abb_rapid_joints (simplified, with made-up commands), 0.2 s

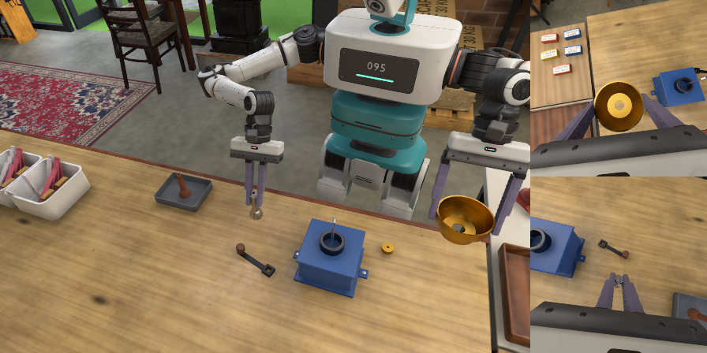R joints 70 48 -66 116 -118 87 49, 514 -178 997, 42 10 -90, 23 -97 0, 17. L joints 116 65 -94 121 -92 90 62, 465 291 1120, 42 5 -91, 12 -99 0, 102. Torso joints 403. Base. Camera 1032 211 1695, -60 -40 -69, -50 86 -7
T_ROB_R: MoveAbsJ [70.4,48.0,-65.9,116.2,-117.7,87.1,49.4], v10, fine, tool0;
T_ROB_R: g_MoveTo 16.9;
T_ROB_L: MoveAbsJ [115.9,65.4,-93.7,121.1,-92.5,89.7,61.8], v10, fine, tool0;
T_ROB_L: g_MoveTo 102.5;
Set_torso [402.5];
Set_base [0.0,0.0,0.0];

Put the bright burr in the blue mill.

T_ROB_R: MoveAbsJ [75.6,47.7,-62.3,114.0,-109.0,89.5,39.1], v300, fine, tool0;
T_ROB_R: g_MoveTo 0.0;
T_ROB_L: MoveAbsJ [115.9,65.5,-93.7,121.1,-92.5,89.7,61.8], v10, fine, tool0;
T_ROB_L: g_MoveTo 92.5;
Set_base [-0.2,0.0,0.0];
